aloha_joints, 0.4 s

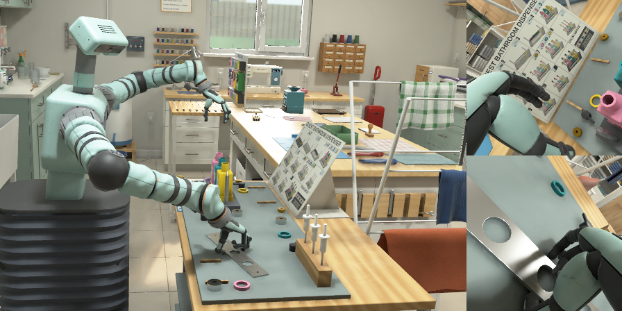R joints 30 85 -46 109 72 -40 37, 465 -371 11, 0 0 -100, 96 29 0, 33, tips 13 8 91, 13 71 92, 5 36 63. L joints 75 84 -46 114 109 -83 55, 497 258 275, 0 0 -100, -94 34 0, 61, tips 13 -3 105, 20 -76 106, 6 -76 105. Torso joints 249. Base. Camera 198 -1735 631, 18 95 -24, 98 -17 5
[1.300, 1.470, -0.795, 1.992, 1.908, -1.456, 0.966, 0.75, 0.013, -0.003, 0.105, 0.020, -0.076, 0.106, 0.006, -0.076, 0.105, 0.526, 1.480, -0.796, 1.902, 1.249, -0.701, 0.653, 0.40, 0.013, 0.008, 0.091, 0.013, 0.071, 0.092, 0.005, 0.036, 0.063, 0.249, 0.000, 0.000, 0.000]

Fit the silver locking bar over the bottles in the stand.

[1.304, 1.469, -0.795, 1.993, 1.909, -1.459, 0.968, 0.76, 0.013, -0.003, 0.105, 0.020, -0.077, 0.106, 0.006, -0.076, 0.105, 0.516, 1.471, -0.797, 1.896, 1.229, -0.689, 0.654, 0.31, 0.013, 0.012, 0.091, 0.014, 0.065, 0.092, 0.005, 0.036, 0.063, 0.249, 0.000, 0.000, 0.000]
